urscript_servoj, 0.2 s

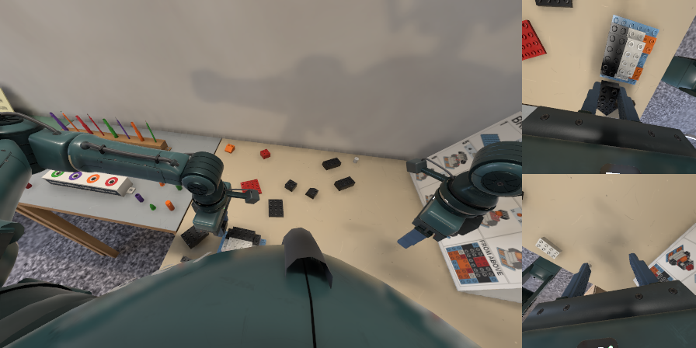R joints 107 72 -121 128 85 -75 7, 342 -290 151, 1 0 -100, 76 -65 1, 70. L joints 76 47 -100 131 69 -81 -6, 306 152 92, 0 1 -100, -100 3 0, 31. Torso joints 398. Base. Head 10 50. Camera 105 13 561, 63 11 -76, 17 -99 0
servoj([1.8686, 1.2525, -2.1086, 2.2410, 1.4776, -1.3128, 0.1164]) # right
rq_move(93) # right
servoj([1.3196, 0.8283, -1.7475, 2.2859, 1.1976, -1.4224, -0.0965]) # left
rq_move(184) # left
set_torso([0.398])
set_base([0.000, 0.000, 0.0000])
set_head([0.1720, 0.8709])

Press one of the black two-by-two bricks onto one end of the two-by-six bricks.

servoj([1.2995, 0.8084, -1.7607, 2.2945, 1.1724, -1.4198, -0.0862]) # left
rq_move(254) # left
